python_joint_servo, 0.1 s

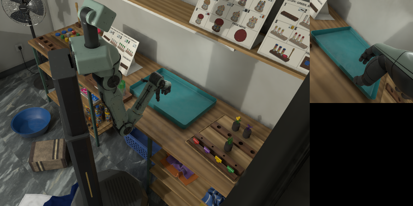R joints -17 4 137 15 -107 -15, 457 185 190, -1 1 -100, 76 65 0, 60, tips 19 17 149, 30 96 150, 8 96 150, -14 48 79. Torso joints 663. Base. Camera -116 -1086 1400, 28 68 -68, 93 -36 3
arm.servo_j([-0.290, 0.076, 2.399, 0.265, -1.862, -0.253])
arm.gripper.move(0.060)
arm.move_thumb(0.019, 0.017, 0.149)
arm.move_index(0.030, 0.096, 0.150)
arm.move_middle(0.008, 0.096, 0.150)
arm.move_ring(-0.014, 0.048, 0.079)
torso.move(0.663)
base.move(0.000, 0.000, 0.000)

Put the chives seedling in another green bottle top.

arm.servo_j([-0.140, 0.101, 2.360, 0.336, -1.875, -0.348])
arm.move_thumb(0.020, 0.017, 0.149)
